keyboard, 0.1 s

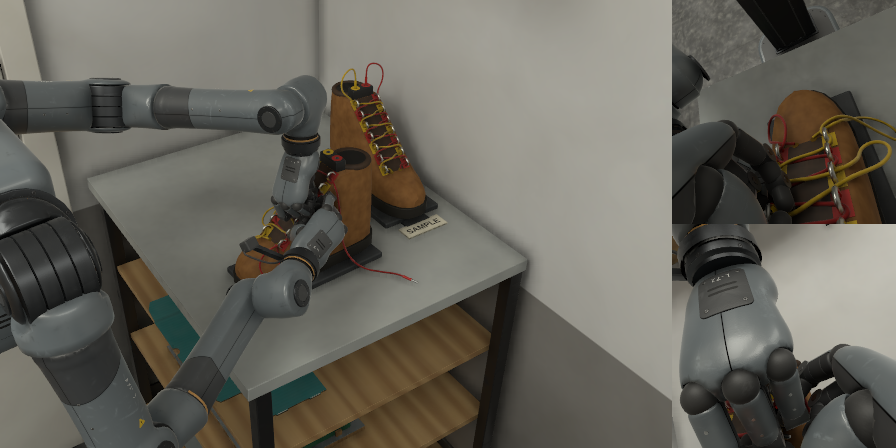R -40 805 1161, -17 32 93, 79 -52 33, 3, tips 17 32 107, 25 61 109, 6 44 75, -13 40 66. L -52 804 1174, 33 85 40, 45 -52 73, 0, tips 17 -38 107, 24 -52 109, 6 -45 63, -13 -42 57. Base. Camera 951, 0 58 81, 100 0 0

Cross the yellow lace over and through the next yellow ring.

R> x3 thumb 0 4 0 index 0 -3 0
